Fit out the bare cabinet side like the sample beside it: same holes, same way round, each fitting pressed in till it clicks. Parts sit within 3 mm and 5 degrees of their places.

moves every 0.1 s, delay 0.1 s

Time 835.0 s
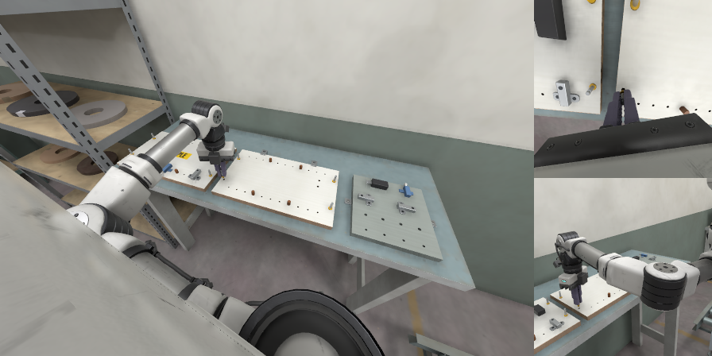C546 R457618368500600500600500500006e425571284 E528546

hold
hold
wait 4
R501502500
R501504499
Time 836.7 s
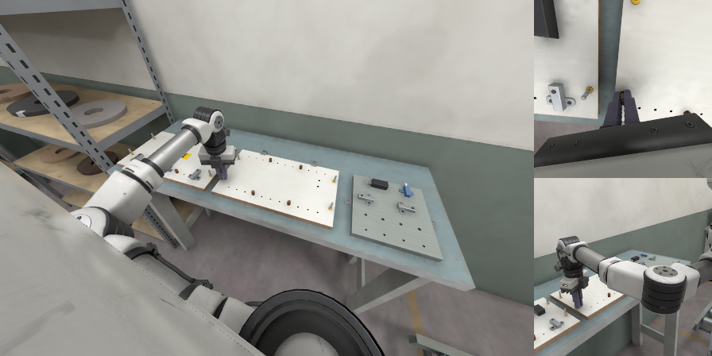C546 R458622367500600500600500500006e424573284 E528546

R500514500
R500518500500500500500
R500518500
R500518500
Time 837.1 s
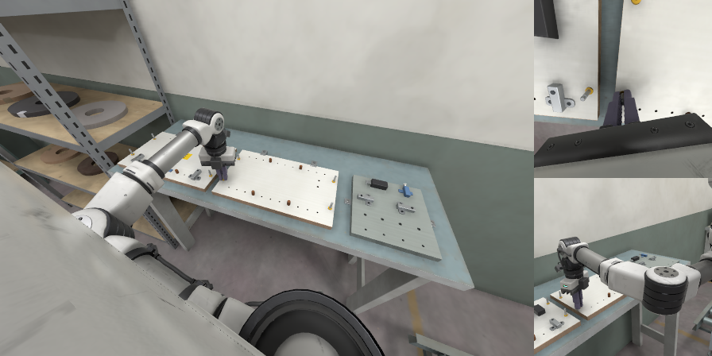C545 R457623368500600501600500500006e424574284 E528546

hold
hold
R500510500
R500505500
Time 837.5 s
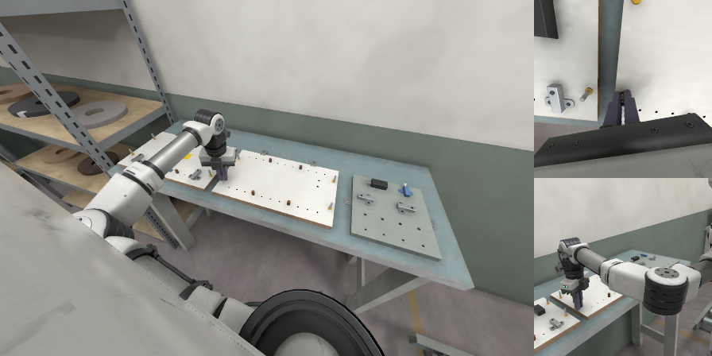C545 R457624368500600502600500500006e424574284 E528546

R500501500
R500499500
R500498500
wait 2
R500498500500500500523
hold
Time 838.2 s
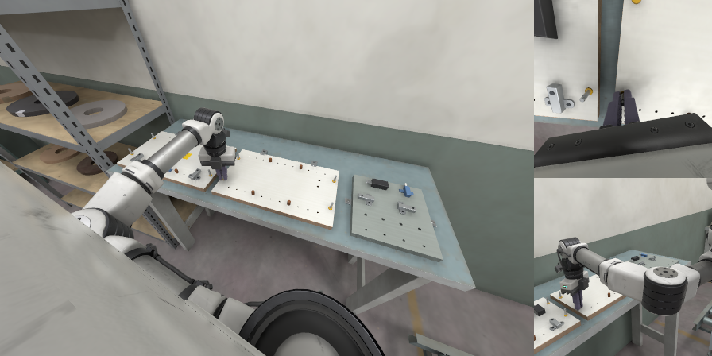C546 R458623368500600501600500500006e424573283 E528546

hold
hold
hold
hold
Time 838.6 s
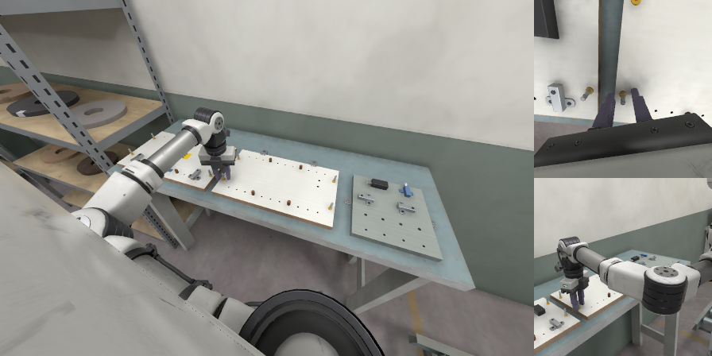C546 R458623368500600501600500500029e424573283 E528546

R500497500
R500491500
R501484500
R502478499
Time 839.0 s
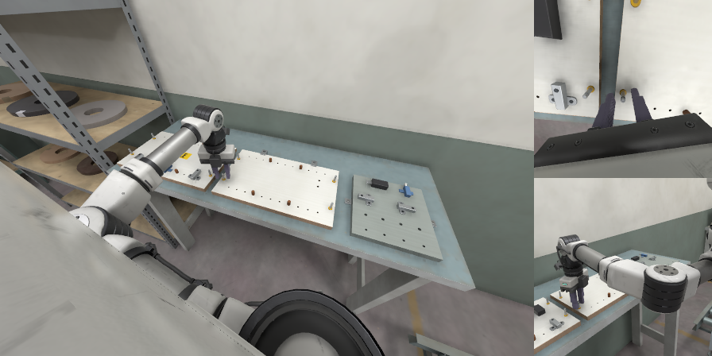C546 R457620368500600500600500500029e424572283 E528546

R508480498500498500500
R516489497500495500500
R527497495499492500500
R537499493499489500500
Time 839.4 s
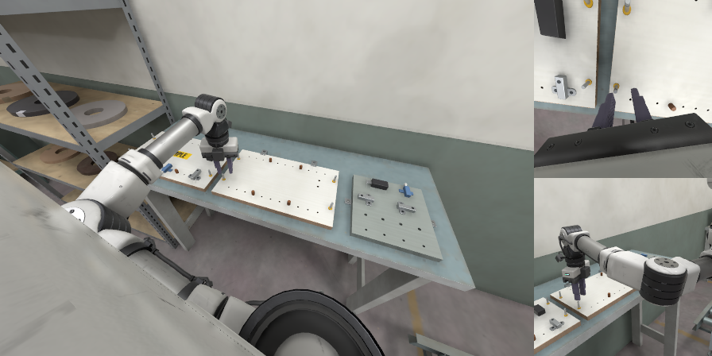C546 R462614367500600500600500505029e425568284 E528546

R546500491500487500500
R552500491500486499500
R554500490500486499500
R554500490500486500500
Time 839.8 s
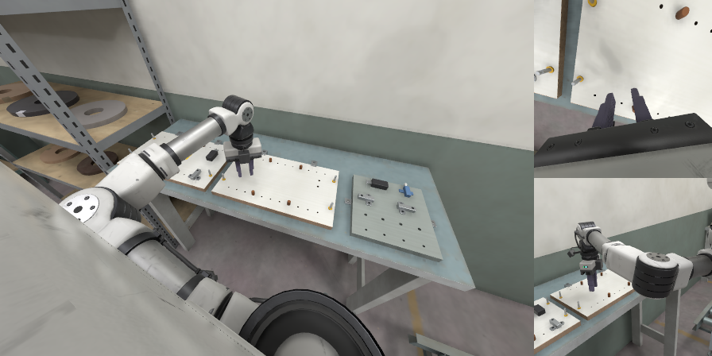C546 R482613363500600500597500524029e428567289 E528546

R554500489500486500500
R555500489500485499500
R555500490500485499500
R554501490499486500500
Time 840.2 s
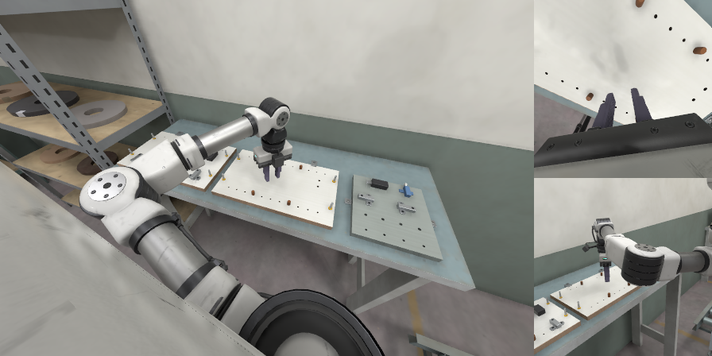C546 R505613358500600501590500544029e435564299 E528546

R554501490499486500500
R555500489500486500500
R555499489500486499500
R554500490500486499500
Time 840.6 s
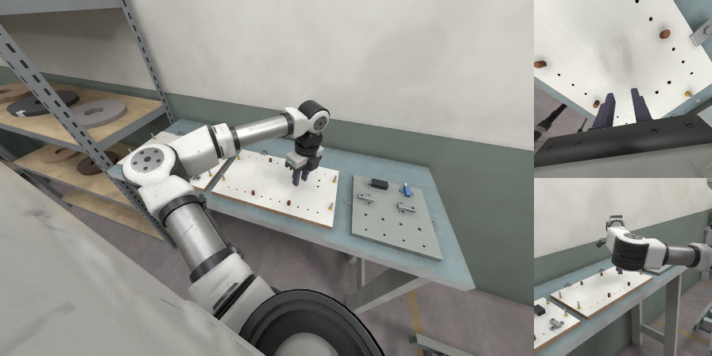C546 R529614353499600500579501561029e447560311 E528546

R554500490500486500500
R554500490500486500500
R555500489500486499500e542497522
R555500490500486499500e544498520
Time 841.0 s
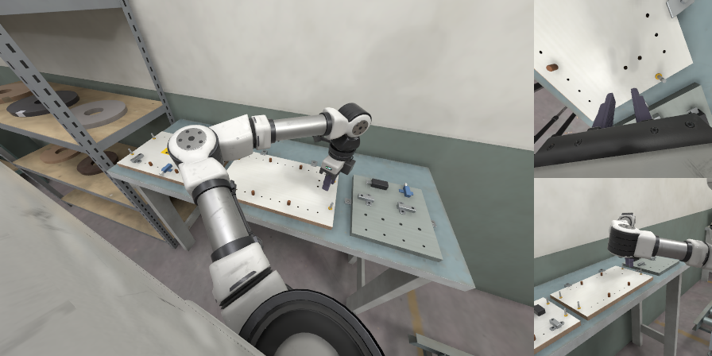C546 R552614349499600500565501576029e463557321 E528546

R553500490500486500500e545496517
R550500490500486500500e544497514
R543503491500486500500e539497510
R535508493500487500500e532499507
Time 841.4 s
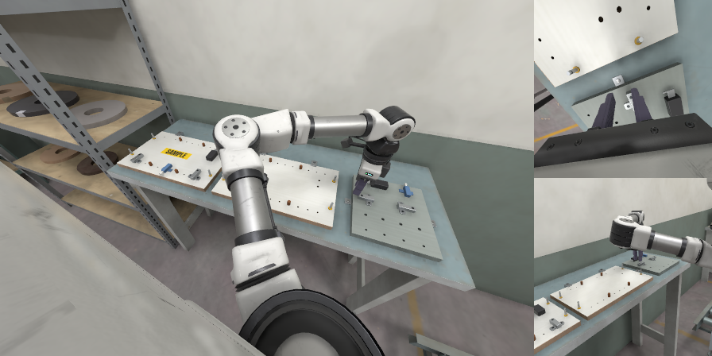C546 R574614344499600500547501588029e482556329 E528546

R526512495500490499500e522503505
R517515497501493499500e514507504
R509516499501496500500
R504513500
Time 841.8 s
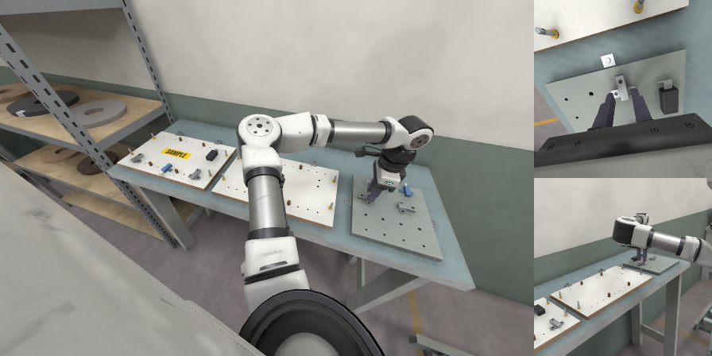C546 R583619343499600500535500594029e493556331 E528546

R501509500
R499505500
hold
hold
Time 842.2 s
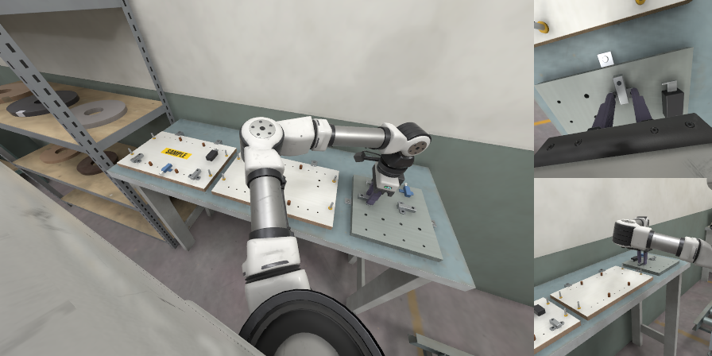C546 R584622342499600500534500594029e494558332 E528546

hold
hold
hold
hold
R500500500500500500471
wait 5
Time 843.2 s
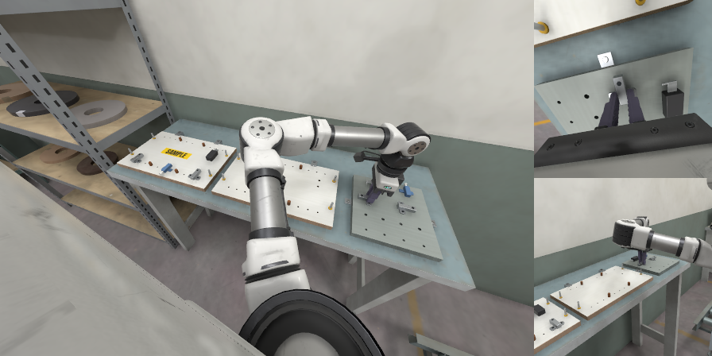C546 R584622342499600500535500594015e494558332 E528546

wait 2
R500497500
R500491500
R499482500500502500500
R496473499500505500500
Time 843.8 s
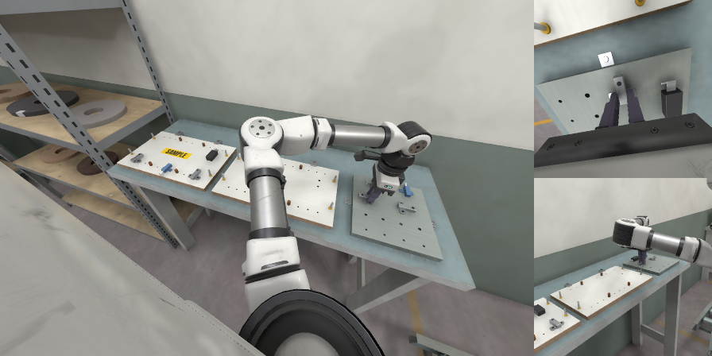C546 R584621342499600500535500594015e494558332 E528546

R490473497499512500500
R482480496500522500500
R473489494500529500500
R464496492500532500500
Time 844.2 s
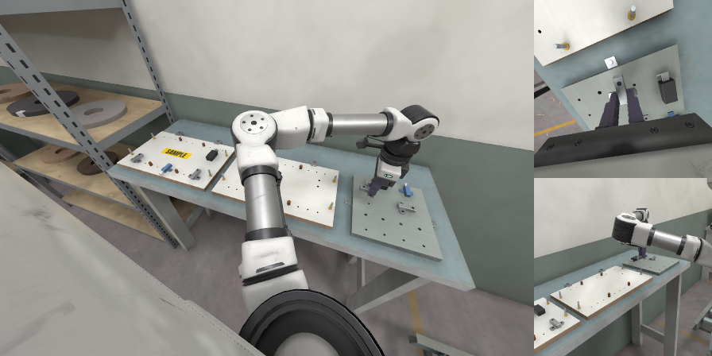C546 R580611342500600500551500586015e490554330 E528546

R457499490499533500500
R453500490500534500500
R451501489500534501500
R452501489500534501500
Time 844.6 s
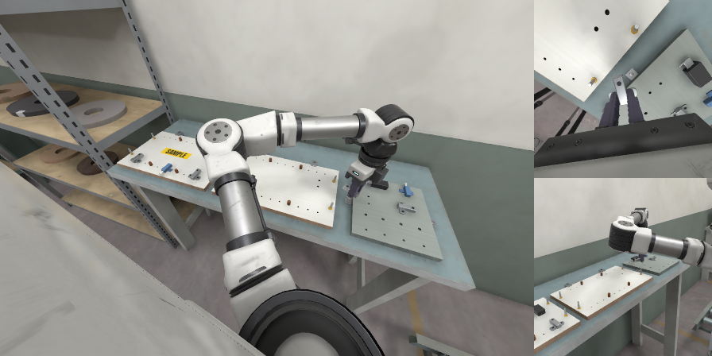C546 R562610338500600501585499552015e472557326 E528546

R455500490499534501500
R460500491499533500500
R467504492500533500500
R474508494500532500500
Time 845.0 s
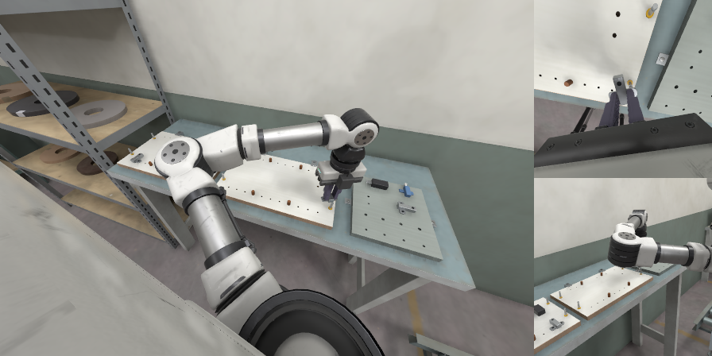C546 R543610334500600500600500505015e455563317 E528546

R482512497500526501500
R490515498500517501500
R495515499500509500500
R498512500500503500500
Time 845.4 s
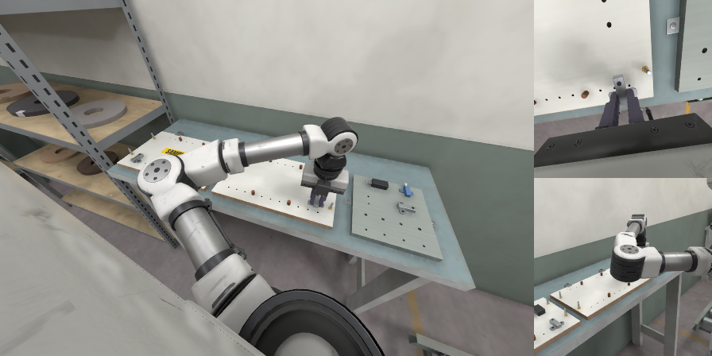C546 R535614332500600500595500468015e448569313 E528546

R500508500
R501505500
hold
hold
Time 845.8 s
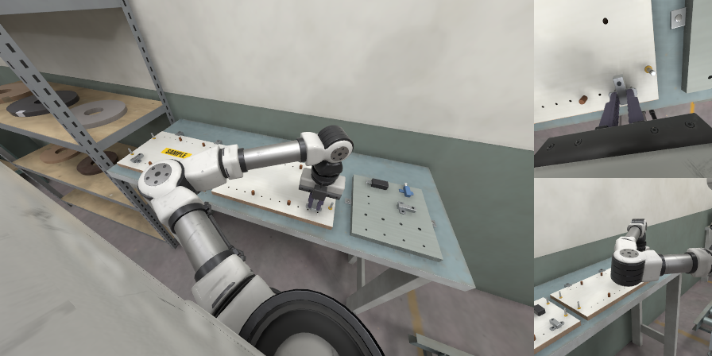C546 R535618332500600500594500466015e447572313 E528546

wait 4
R500502500
R500504500
R500505500
R500505500
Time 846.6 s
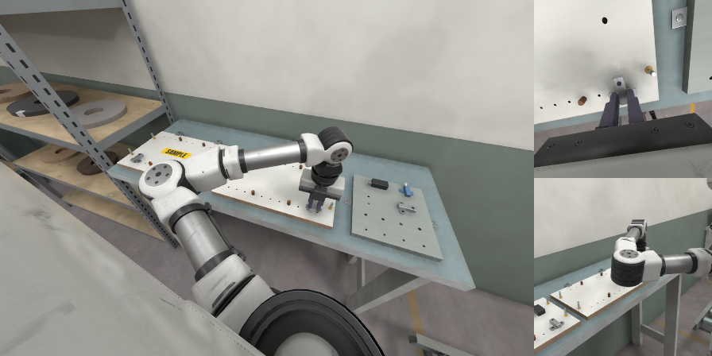C546 R535619332500600500594500466015e447572313 E528546

R500505500
R500505500
hold
hold
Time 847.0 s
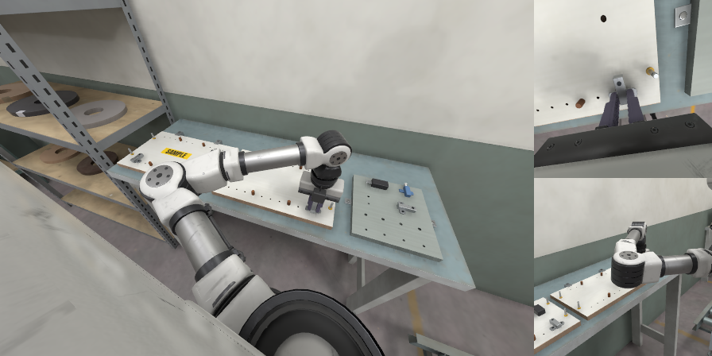C546 R535621332500600500594500466015e447573313 E528546

hold
R500505500
R500510500
R500513500
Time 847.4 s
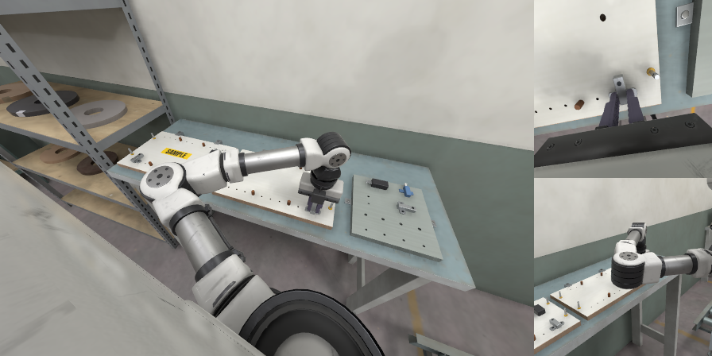C545 R535622332500600500594500466015e447574313 E528546

R500517500
R500518500
R500518500
hold
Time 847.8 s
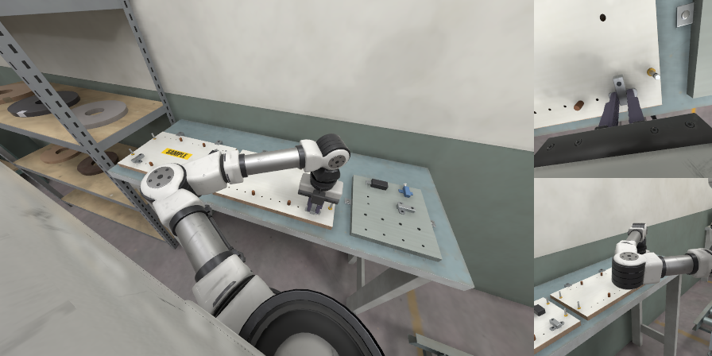C545 R535623332500600501594500466015e447574313 E528546

hold
R500510500
R500504500
R500501500
R500499500
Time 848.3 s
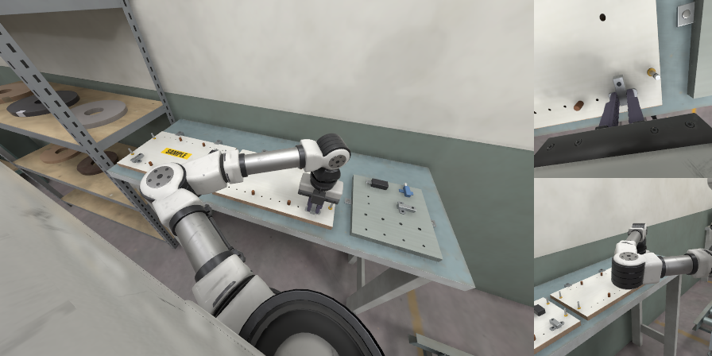C545 R535623332500600501594500466015e447574313 E528546

R500498500
hold
hold
R500498500499500500514
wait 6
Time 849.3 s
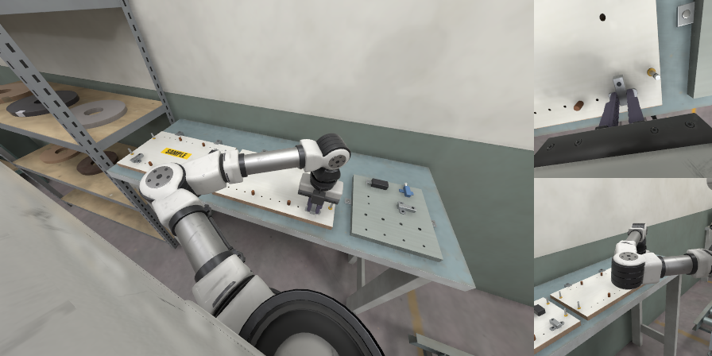C546 R535623332500600501594500466015e446574312 E528546

hold
hold
hold
R500497500
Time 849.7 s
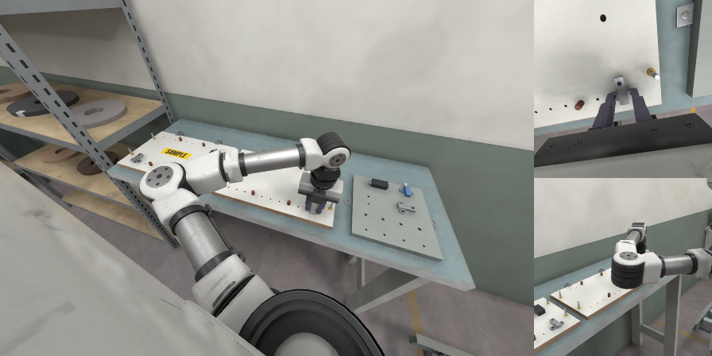C546 R535622332500600500594500466029e447573313 E528546

R500491500
R502484500500498500500
R505479500500494500500
R510481500500489500500
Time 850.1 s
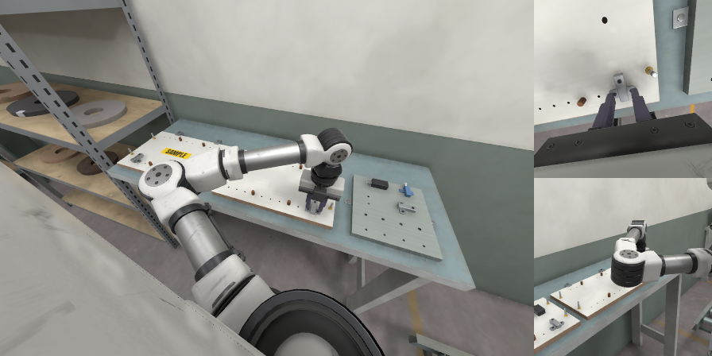C546 R535619332500600500594500467029e447571313 E528546

R516490500500484500500
R522497501499482500500
R528500501499481500500
R533500501500480500500
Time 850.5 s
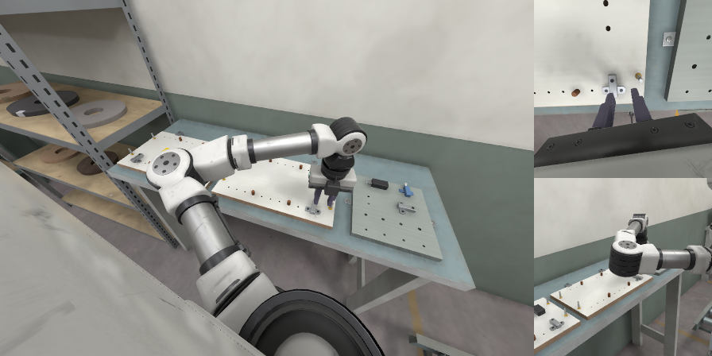C546 R541613332500600500599500487029e453566317 E528546

R537500501500480500500
R539500501500481500500
R540500501500481500500
R540500501500481500500
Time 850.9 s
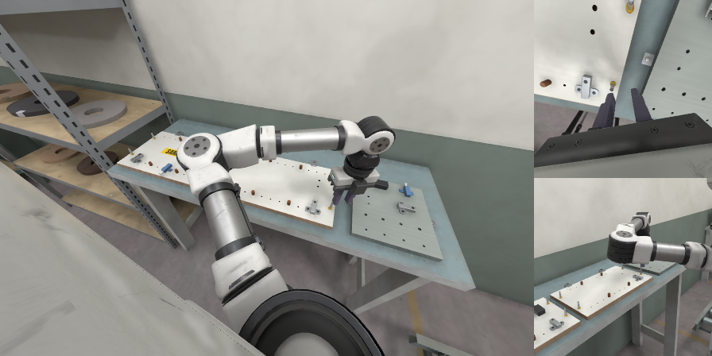C546 R559613332500600500598500519029e471561326 E528546

R540500502500481500500
R540500502500481499500
R540500501501480499500
R540500501501480500500
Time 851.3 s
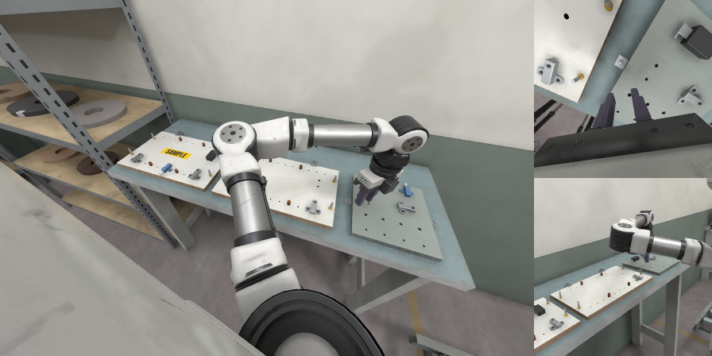C546 R574613333500600499590501543029e483559330 E528546

R540500501500481500500
R538500502500481499500
R536500502500481499500
R533499501500481500500
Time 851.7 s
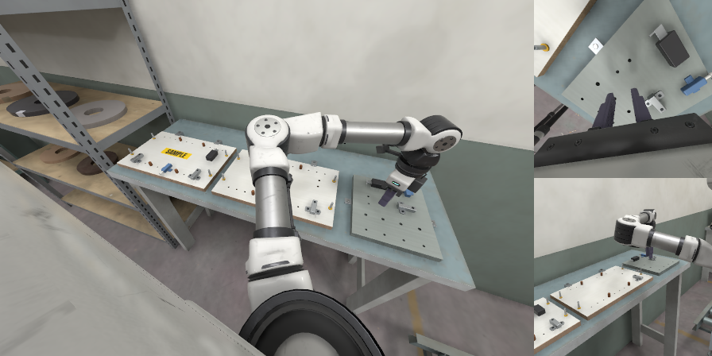C546 R590613333500600500574501567029e500557332 E528546

R529500501500481500500
R524503501501481500500
R519508501501481500500
R514512500500483500500
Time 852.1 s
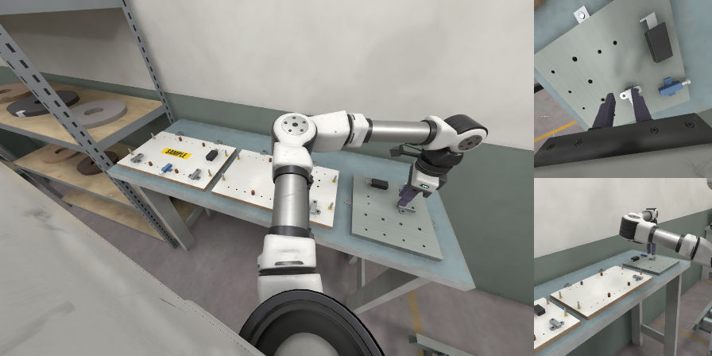C546 R603614334500600500552500585029e513556332 E528546

R509516500500488499500
R505516500500493499500
R501513500
R500509500500499500500
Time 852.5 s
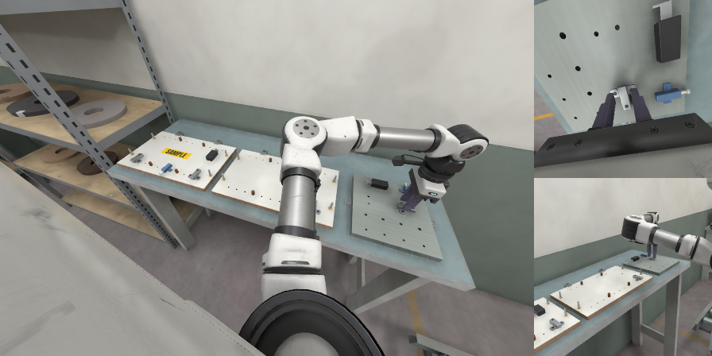C546 R607620334500600500535500594029e517558332 E528546

R500505501
R500502500
hold
hold
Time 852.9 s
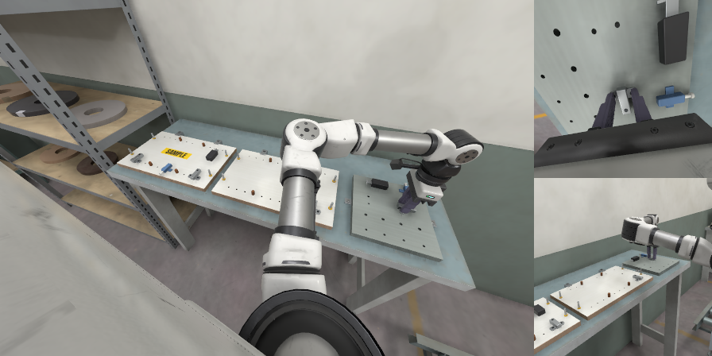C546 R608622334500600500534500594029e517559332 E528546

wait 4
R500500501500500500471
hold
R500500500
hold
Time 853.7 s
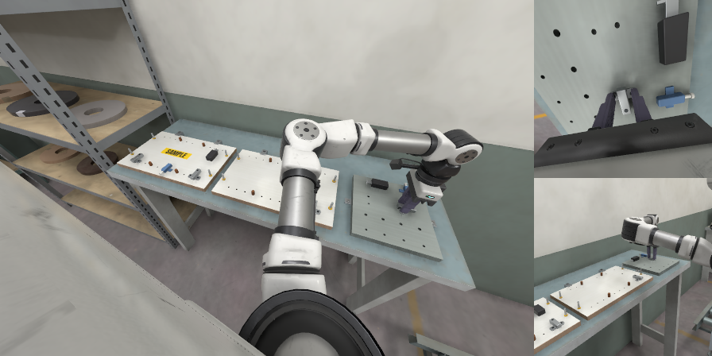C546 R607622334500600500534500594028e517559332 E528546

hold
hold
R500497500
R500491500
R498481500500499500500
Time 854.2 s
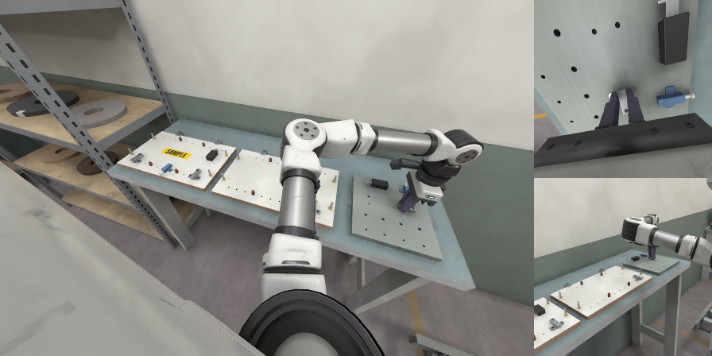C546 R607622334500600500534500594015e517559332 E528546

R495473501500498500500
R488473502500495500500
R478480503500491500500
R466489505500487500500
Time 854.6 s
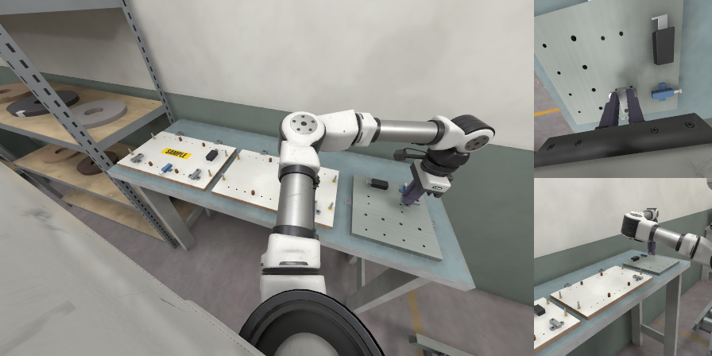C546 R604612335500600500529500596015e511553331 E528546

R456496507500485500500
R449500508499484500500
R446500508499484500500e449499494
R445500508500484501500
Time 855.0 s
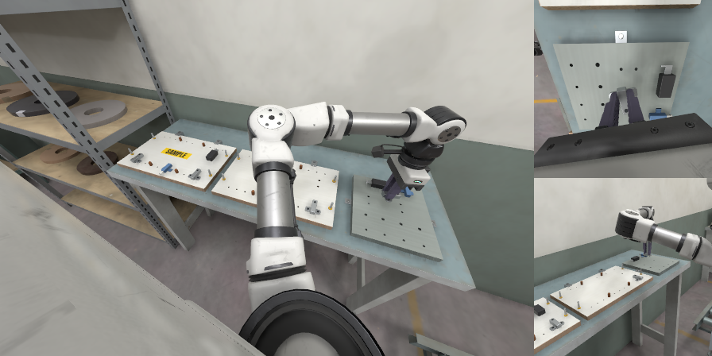C546 R588610337501600500510500599015e497551330 E528546

R445500509500484501500
R446500509500484501500
R446500509500484500500
R445500508500484500500
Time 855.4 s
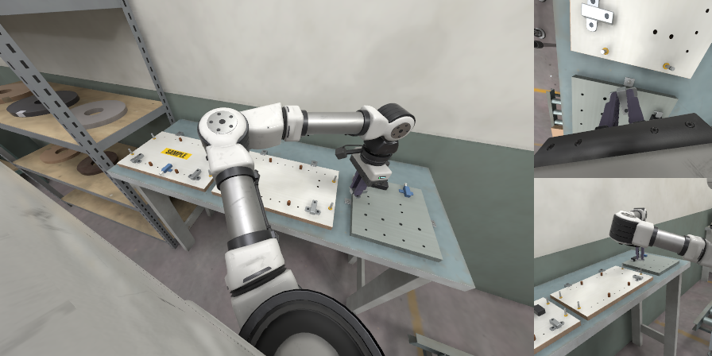C546 R564610341500600500486500599015e475550325 E528546

R445500508499484500500
R446500508499484501500
R446500509500484501500
R446500509500483500500
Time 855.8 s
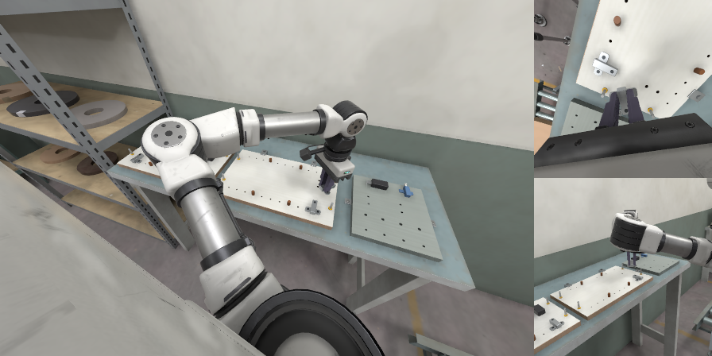C546 R541610345500600500463500593015e455550314 E528546

R445500509500484500500
R445500508500484501500
R446500508500484501500
R446500508500484500500
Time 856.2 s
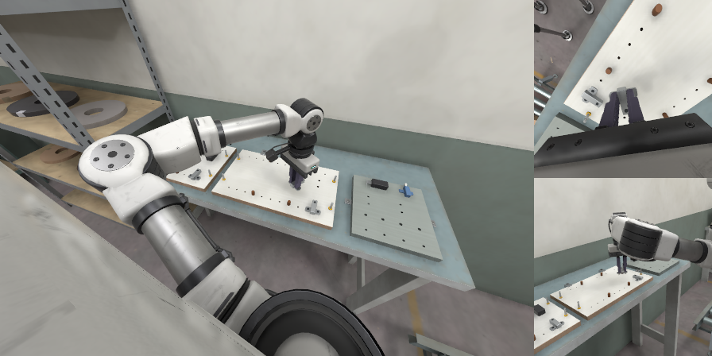C546 R518610348500600500442500582015e441550300 E528546

R445500509500484500500
R445500509500484500500
R445500509500484501500
R448500508500484501500
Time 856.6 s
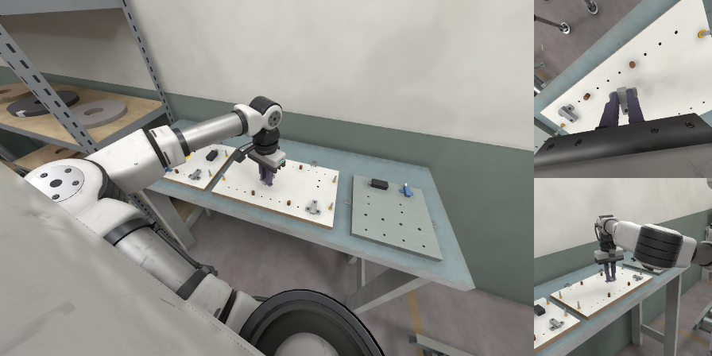C546 R495610352501600500424500565015e431551287 E528546

R452500507500484500500
R459503506500484500500
R468508505500485501500
R478512504500489501500
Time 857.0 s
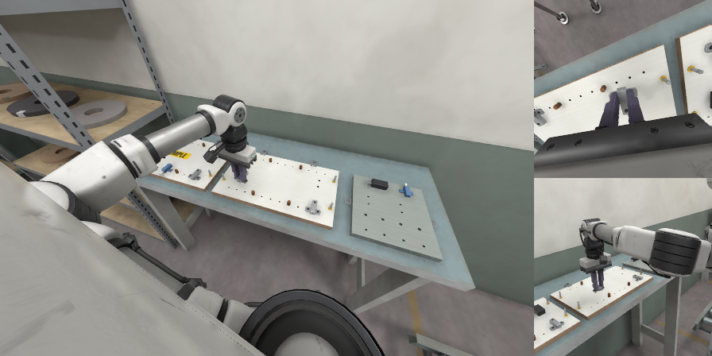C546 R474610355501600500411501546015e426552278 E528546

R487514503500493500500
R493514501
R498512501
R500509500
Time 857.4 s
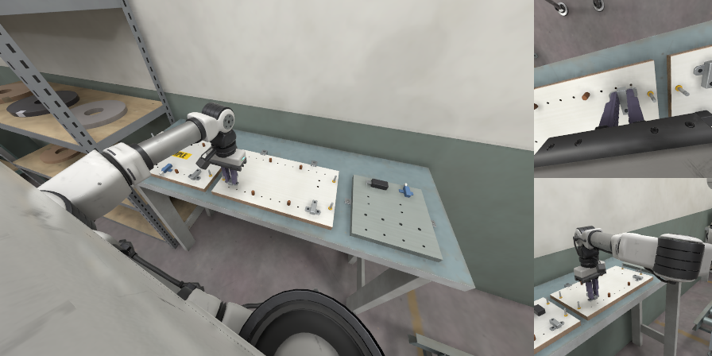C546 R467616357500600500406500535015e425554277 E528546

hold
R500502500
hold
hold
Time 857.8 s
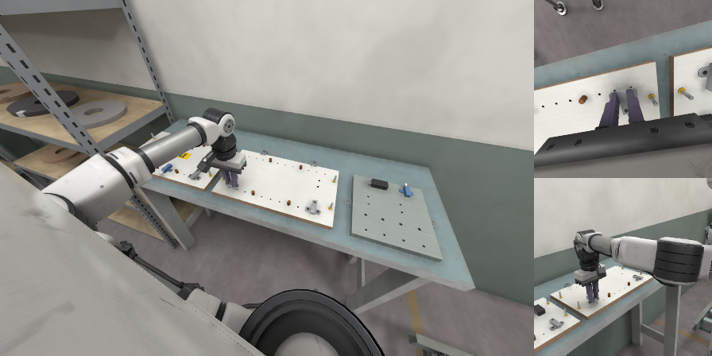C546 R467619357500600500406500535015e424556277 E528546

hold
R500499500500499500500
hold
R500500500500500500500
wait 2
R500502499
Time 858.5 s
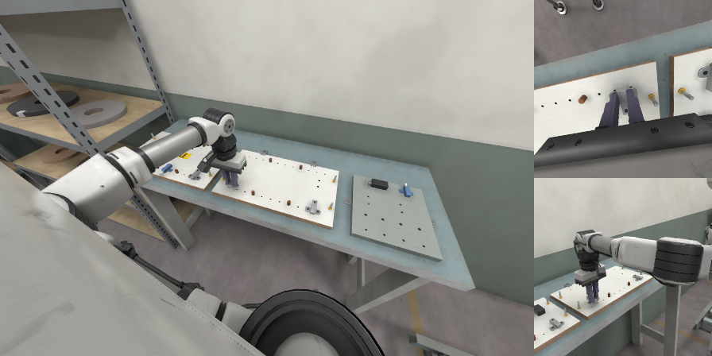C546 R467619357500600500406500535015e424555277 E528546

R499504498500499500500
R499505499
R500505500
R500506500
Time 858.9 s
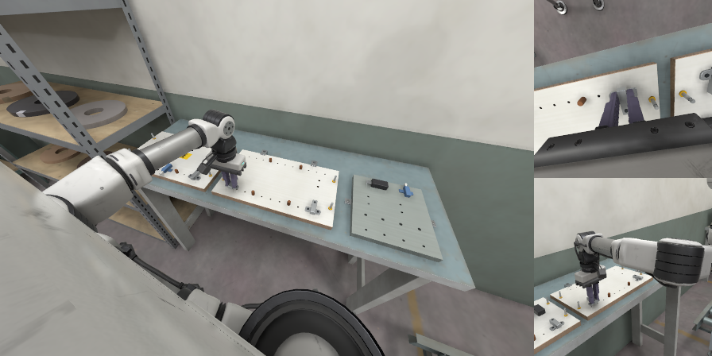C546 R467620356500600500406500534015e424556276 E528546

R500505500
R500503500
hold
hold
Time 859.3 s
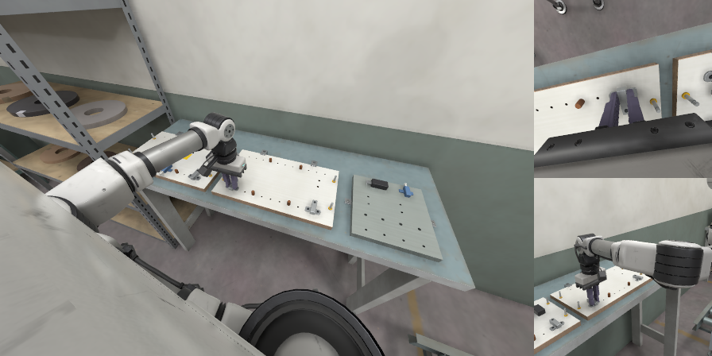C546 R467622356500600500406500534015e424557277 E528546

hold
R500505500
R500510500
R500514500
R500519500
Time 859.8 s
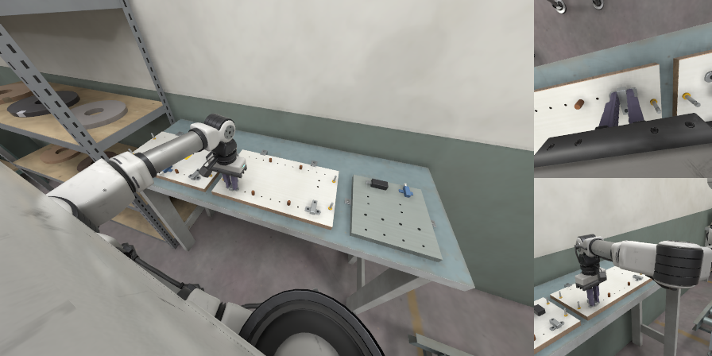C545 R467623357500600500406500534015e424557277 E528546

R500520499
hold
hold
hold
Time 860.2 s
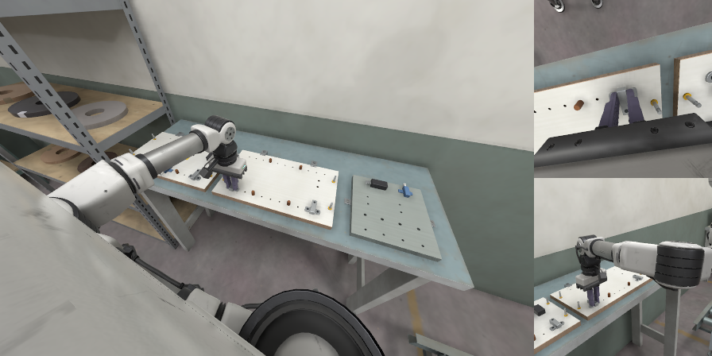C545 R467623357500600501406499534015e424558277 E528546

R499511500
R499505500
R500501500
R500499500
R500498500
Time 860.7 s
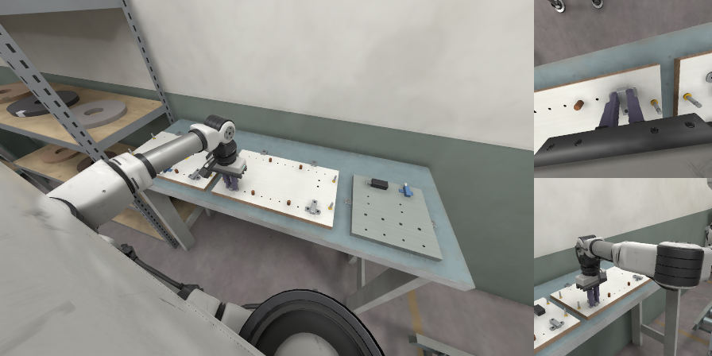C546 R467623356500600501406500534015e424557276 E528546

hold
hold
R500498500499500500526
hold
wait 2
